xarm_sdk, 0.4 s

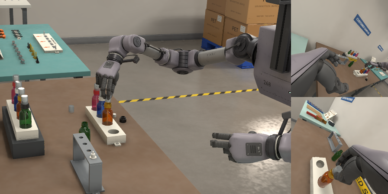R 527 -461 152, 16 11 -98, 75 63 19, 17, tips 15 30 124, 22 62 125, 5 62 125, -12 43 56, -28 40 51. L 501 202 251, -26 -90 -34, -96 28 0, 63, tips 15 -8 124, 24 -85 125, 5 -85 125, -11 -41 66, -27 -38 59. Base. Camera 1328 1052 787, -51 -79 -35, -85 52 5
right.set_servo_cartesian([526.6, -461.4, 151.8, 168.9, 0.7, 129.9])
right.set_gripper_position(151)
right.move_thumb(14.9, 29.8, 124.1)
right.move_index(21.8, 62.2, 125.0)
right.move_middle(5.0, 61.6, 125.1)
right.move_ring(-11.8, 42.8, 55.7)
right.move_little(-27.7, 39.8, 50.8)
left.set_servo_cartesian([500.6, 202.5, 250.9, 179.9, -70.0, -106.0])
left.set_gripper_position(555)
left.move_thumb(14.6, -7.8, 123.9)
left.move_index(24.0, -85.5, 125.1)
left.move_middle(5.0, -85.4, 125.4)
left.move_ring(-11.3, -40.5, 65.9)
left.move_little(-27.1, -37.9, 59.4)
base.move(0.0, 0.0, 0.0)

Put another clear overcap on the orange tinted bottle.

right.set_servo_cartesian([529.1, -459.3, 146.6, 178.4, 0.8, 130.1])
right.set_gripper_position(23)
right.move_thumb(16.1, 42.1, 120.7)
right.move_index(20.8, 55.3, 123.0)
right.move_middle(5.0, 54.7, 121.9)
right.move_ring(-11.6, 42.0, 56.4)
right.move_little(-27.5, 39.9, 50.8)
left.set_servo_cartesian([500.7, 202.9, 251.1, 180.0, -70.0, -106.0])
left.set_gripper_position(558)
left.move_thumb(14.6, -8.6, 123.8)
left.move_index(24.2, -85.5, 125.0)
left.move_middle(5.0, -85.8, 125.3)
left.move_ring(-11.5, -40.7, 65.3)
left.move_little(-27.3, -37.8, 58.8)
base.move(-0.1, -0.2, 0.0)
